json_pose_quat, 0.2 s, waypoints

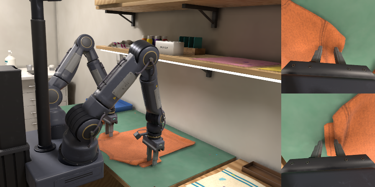R 393 -216 22, 1 4 -100, 6 100 4, 35. L 374 155 28, 0 0 -100, 0 100 0, 35. Base. Camera -308 -1040 615, 58 78 -24, 80 -59 4
{"right": {"position": [0.393, -0.216, 0.022], "rotation": [0.003, 0.031, 0.999, 0.021], "gripper": 0.035}, "left": {"position": [0.374, 0.155, 0.028], "rotation": [0.000, 0.002, 1.000, 0.000], "gripper": 0.035}, "base": [0.000, 0.000, 0.000]}

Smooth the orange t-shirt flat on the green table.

{"right": {"position": [0.393, -0.216, 0.019], "rotation": [0.007, 0.031, 0.999, 0.024]}, "left": {"position": [0.374, 0.155, 0.025], "rotation": [0.003, 0.002, 1.000, 0.000]}}
